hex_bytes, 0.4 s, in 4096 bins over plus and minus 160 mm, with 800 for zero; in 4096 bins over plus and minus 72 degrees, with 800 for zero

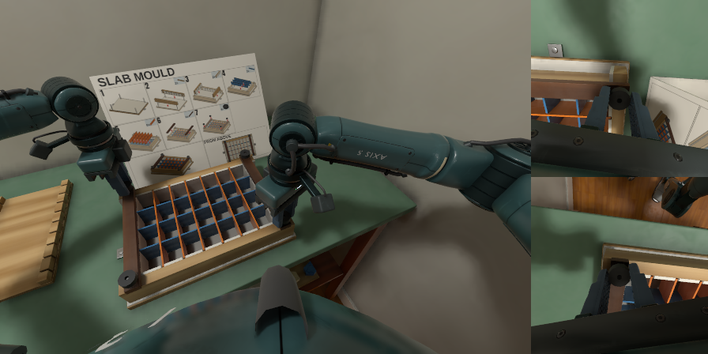R 37 386 263, 0 100 -1, -71 -1 -70, 27. L -328 386 347, -2 100 -1, -25 1 97, 26. Base. Head 3 46. Camera 479, 0 72 70, 100 0 0

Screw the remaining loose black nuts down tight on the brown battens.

8018008007FD7F9D6AFFF7FF80E8017D280ED8CFFF800800800800800
